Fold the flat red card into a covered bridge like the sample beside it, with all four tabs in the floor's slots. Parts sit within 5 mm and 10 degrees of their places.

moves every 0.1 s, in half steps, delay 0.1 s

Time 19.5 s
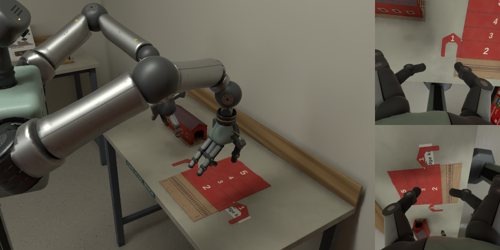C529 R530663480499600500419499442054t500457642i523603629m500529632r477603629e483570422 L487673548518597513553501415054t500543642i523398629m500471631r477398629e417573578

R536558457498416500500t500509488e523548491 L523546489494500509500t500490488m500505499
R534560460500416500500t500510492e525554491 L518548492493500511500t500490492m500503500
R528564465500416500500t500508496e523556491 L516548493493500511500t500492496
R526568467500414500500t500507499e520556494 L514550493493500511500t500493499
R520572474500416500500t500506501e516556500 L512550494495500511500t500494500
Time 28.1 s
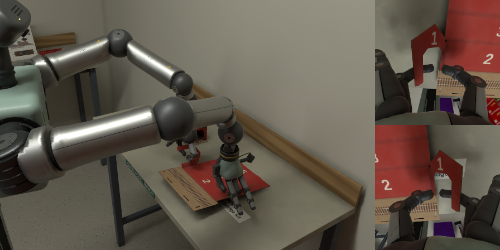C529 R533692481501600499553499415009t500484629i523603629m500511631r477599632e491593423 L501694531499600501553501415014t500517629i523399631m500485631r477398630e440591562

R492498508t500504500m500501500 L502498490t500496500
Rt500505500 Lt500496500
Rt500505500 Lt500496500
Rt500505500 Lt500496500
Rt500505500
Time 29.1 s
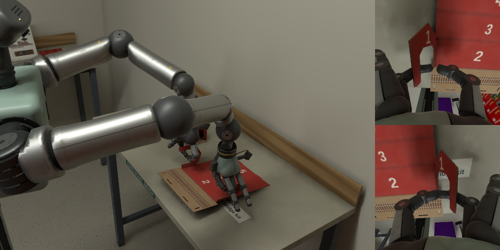C529 R532692483500600500553500415000t500494627i523598633m500506628r477598632e491593425 L503693528500600500553500415005t500507629i523399631m500484631r477399630e441592560

Rt500504497i500494505m500490494r500494505 Lt500486489i500506505m500523483r500506505
Rt500500499i500493505m500496498r500493505 Lt500491493i500509506m500515490r500508506
Rt500496501i500493505m500502501r500493504 Lt500493496i500507505m500512493
R497506497i500496502r500496503 L496508501t500497498i500507505m500507497r500507505
R497518497i500500499m500502501r500499500 L495520505502500500500t500501501i500507504m500501501r500507504
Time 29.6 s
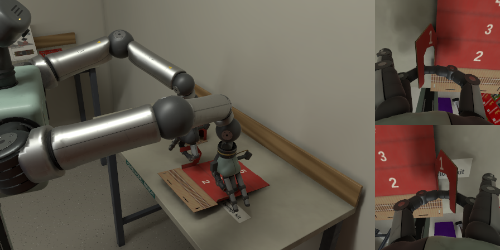C529 R532692483500600500553500415000t500492627i523590639m500506629r477589640e491593425 L503693528500600500553500415000t500504625i523409639m500492627r477408638e441592560

R499526496498500500500t500500499i500504497m500498499 L492526508t500504502i500507504m500496502r500507504
R501526494t500508494i500508495m500487491r500505496 L491526510502500502500i500501500m500496502r500502501
R504524491497500497500t500515490i500507495m500478483r500506496 L489524514503500503500i500498499r500500499
R505524485t500516489i500504497m500478481r500505497 L488524516504500501500t500498499i500497498m500503498r500498499
R509524479497500497500t500509493i500502498m500485487r500504497 L486524517504500501500t500501500i500495497m500502499r500496497
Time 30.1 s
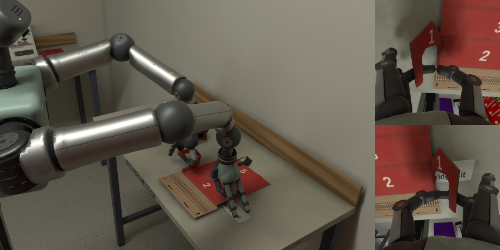C529 R533698482501600498553498415000t500493626i523592638m500505627r477588641e492597426 L501700531498600502553502415001t500508627i523414642m500489629r477414642e442595561

R512524474495500497500t500494501i500506495m500502498r500504497 L483524521503500503500t500509501i500491494m500495501r500489493
R512522476t500482503i500509492m500517503r500511491 L483522523505500503500t500517503i500485489m500488503r500487491e502508498
R512520476497500497500t500479504i500509493m500521504r500512490 L484520523t500516503i500487490m500487503r500487490e502508498
R512514474t500484503i500506495m500518504 L485514521504500501500t500511501i500493494
R509504477t500492501m500509502r500507494 L485506519i500496497m500496500
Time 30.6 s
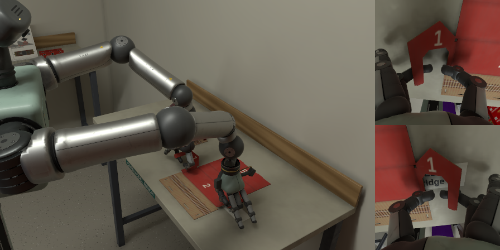C529 R537705476503600494553494415016t500482628i523600631m500516629r477595636e492601426 L497706537496600505553506415020t500519629i523401632m500481630r477401633e441597562

R508496481m500502501 L486498517m500499500r500497497
R506492483i500502498 L486494515t500501500
R505492489t500501500m500499500 L491492510
R501492494m500499500r500504496 L495492505r500496497
Rm500499500 L498494502i500498498
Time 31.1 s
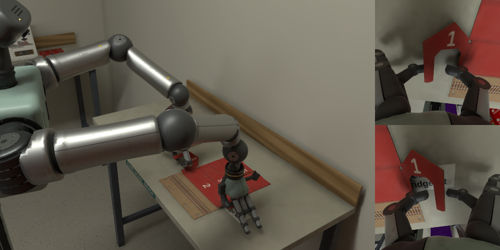C529 R539705472503600494553493415032t500474628i523600631m500524631r477600632e493600423 L494707541496600506553507415029t500524629i523399630m500478631r477400632e439597566

R497496497m500499500 L498496500r500497497
Rr500504496 Lr500499499
Rt500501501m500499500
R498498500
R499490506 L499494506
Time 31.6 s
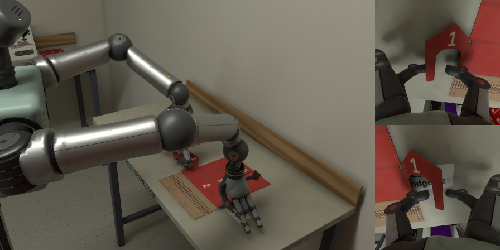C529 R539704471503600494553493415030t500475629i523601630m500523631r477600632e493600423 L494706542496600506553507415029t500524629i523399631m500478631r477397629e438596566

R501480515t500501500 L503490513
R498470518 L506480508
R492468517 L506472493
R486470517502500500500 L506468483498500500500
R484470517504500501500 L509468479497500497500
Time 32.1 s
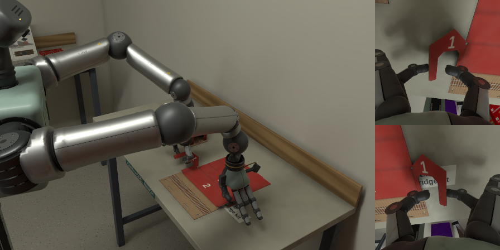C529 R539698475504600494553493415029t500476629i523601630m500522631r477600631e492598425 L496702542496600506553507415029t500524629i523399631m500477631r477397629e438594566

R483474519503500503500 L512470476497500497500
R483478523503500503500i500501499m500499500r500503498 L512474474497500497500t500499500i500498498m500501500
R482482525503500503500t500504500m500495500 L514478474497500497500t500495500m500505500
R483484523504500501500 L514482474497500497500
R486490517504500501500t500504500i500502498m500495500 L512486476496500499500i500498498m500505500
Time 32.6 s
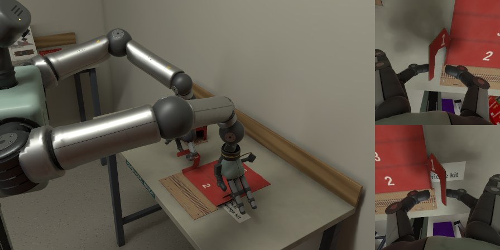C529 R535693481501600498553497415026t500477629i523601631m500521631r477602630e491594426 L500695536499600503553503415025t500522629i523399631m500479631r477397629e439591564

R489494514503500503500t500504500m500495500 L509490477496500499500t500497500m500505500
R489496512m500495500 L508494481t500497500m500505500
R490498510t500503500m500494500 L505496487498500498500m500506500
R492498506t500503500m500494500 L502498490t500497500m500506500
R495498503t500504499m500494499 L501498496t500496500m500506500
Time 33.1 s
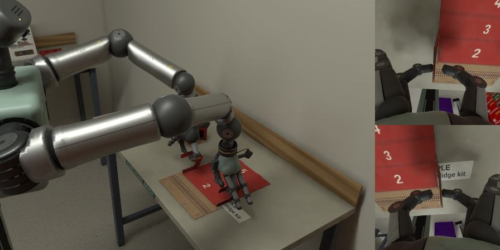C529 R533692485500600499553499415014t500482629i523600631m500514631r477602629e491594428 L503693531500600500553500415014t500518629i523400631m500486631r477397629e440591561

R496498501t500504499m500494499 Lt500496500m500506500
Rt500504499m500494499 Lt500496499m500506499
Rt500504500m500495500 Lt500496499m500506499
Rt500504500m500496500 Lt500495499
Rt500504500m500497500
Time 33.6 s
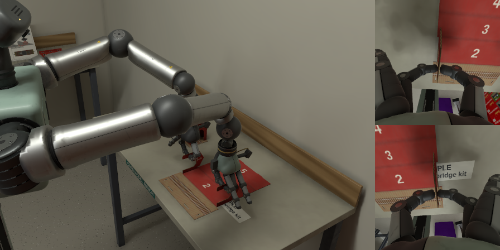C529 R532692486500600499553499415002t500487629i523600631m500507631r477602629e490594428 L503693531500600500553500415001t500513629i523400631m500494631r477397629e441591561

Rt500505500m500499500 Lt500498500m500501500
Rt500503498i500502498m500494497 Lt500495496i500499499m500511493r500503503
Rt500509493i500499500m500484488r500495504 Lt500489491i500502502m500521484r500506505
Rt500514488i500497503m500475478r500494505 Lt500484487i500505504m500527476r500506505
Rt500516487i500494504m500474476r500494505 L497498497i500507505m500525478r500506505
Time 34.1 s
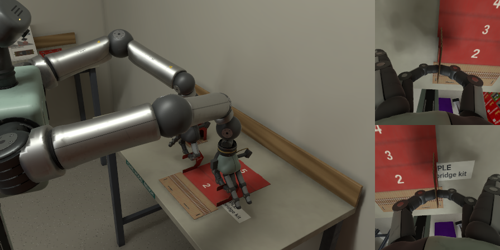C529 R532692486500600499553499415000t500490628i523598633m500504630r477601631e490594428 L503693531500600500553500415000t500510628i523401633m500497629r477400632e441591561

R494498499t500516489i500495504m500474479r500494505 Lt500484489i500507505m500525479r500506505
R491498496503498495500i500494504r500494505 L493496494503498495500i500507505m500525480r500506505
R489496493509498488500t500515490i500493504r500493505 L489496493507498487500i500507504r500507505
R484494488515500479500i500495504r500493504 L484494490513500478500i500507504
R478494487519500471500i500494504r500494504 L479492485519500471500
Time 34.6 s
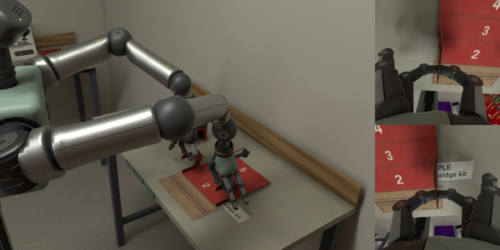C529 R531691485506600503554499416000t500491627i523589640m500504629r477591638e491593423 L502693530506600504554500416000t500510627i523412640m500497629r477409639e439590562

R475494484520500468500t500515489i500494504r500493504 L475494484520500468500i500506503r500503502
R474498486519500470500i500497502r500493504 L477498484519500470500i500506503r500503502
R478500489518500473500 L480500489516500473500
R485502493515500481500 L486500491513500478500i500505502e507492485
R487502493512500482500i500501499r500497501 L487502493512500482500
